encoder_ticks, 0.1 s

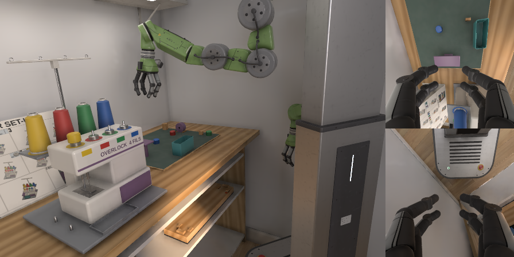R joints -28 -56 61 59 21 -75 -41, 230 -118 687, 0 0 -100, 0 100 0, 40, tips 18 -28 146, 18 28 147, -18 28 147, -18 -28 147. L joints 50 -7 96 30 54 -143 39, 379 562 1092, 7 13 -99, -83 -55 -13, 46, tips 18 31 146, 18 -31 147, -18 -31 146, -18 31 147. Torso joints 776. Base. Camera -742 719 1236, 92 -29 -27, -32 -94 -7
1728,1408,2742,2722,2288,1189,1585,40,18,-28,146,18,28,147,-18,28,147,-18,-28,147,2612,1970,3135,2388,2660,425,2496,46,18,31,146,18,-31,147,-18,-31,146,-18,31,147,776,0,0,2048

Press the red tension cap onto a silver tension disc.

1728,1408,2742,2722,2288,1189,1585,40,18,-28,146,18,28,147,-18,28,147,-18,-28,147,2558,1975,3116,2362,2612,483,2621,46,18,31,147,18,-31,147,-18,-31,146,-18,30,147,776,0,0,2048
